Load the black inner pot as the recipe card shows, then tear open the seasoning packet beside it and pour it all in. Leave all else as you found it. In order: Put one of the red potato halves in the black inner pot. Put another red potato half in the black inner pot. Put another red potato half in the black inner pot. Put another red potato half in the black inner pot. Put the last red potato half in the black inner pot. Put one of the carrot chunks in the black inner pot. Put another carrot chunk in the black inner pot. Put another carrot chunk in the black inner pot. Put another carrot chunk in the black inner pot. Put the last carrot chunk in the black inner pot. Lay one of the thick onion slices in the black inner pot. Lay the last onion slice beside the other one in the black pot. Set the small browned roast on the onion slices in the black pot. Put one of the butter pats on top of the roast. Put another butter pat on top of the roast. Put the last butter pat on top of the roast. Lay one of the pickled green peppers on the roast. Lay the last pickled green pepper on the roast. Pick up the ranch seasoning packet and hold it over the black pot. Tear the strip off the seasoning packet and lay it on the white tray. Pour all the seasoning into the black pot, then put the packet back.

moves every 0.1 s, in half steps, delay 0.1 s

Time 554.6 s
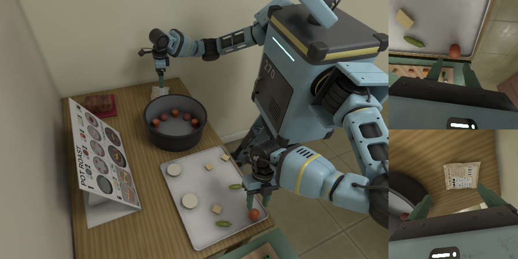C546 R473672503500600500482500598110e536644539 L570684340508593465597500523048e613602308

hold
hold
hold
hold
L500514500
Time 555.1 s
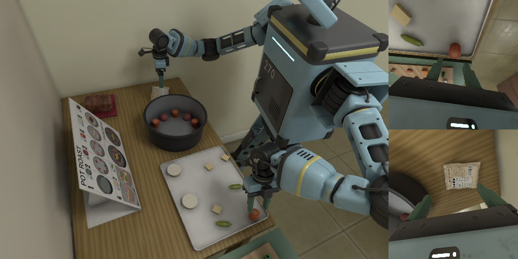C546 R473672503500600500482500598110e536644539 L570685340508593465597500524048e614603308

L500528500500500500497
L502540500
L500544502500500500497
L500538502
L500528500502500500497
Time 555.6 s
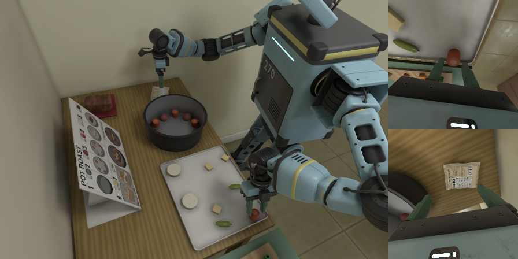C546 R473672503500600500482500598110e536644539 L570693340508593465597500524043e610605308

L500514500
L502506500500500500497
L500500500
L500500500500500500497
hold
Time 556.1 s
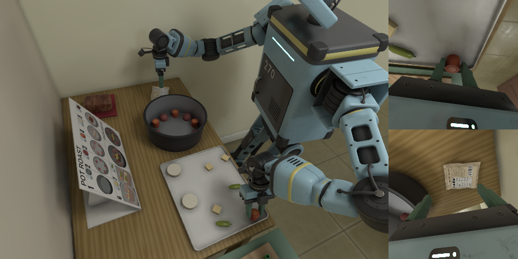C546 R473672503500600500482500598110e536644539 L570697340509593465597500524037e609607309

L500500500500500500497
L500498500
L500482500
L500462500
L498434502500498500500
L495410507500494500500
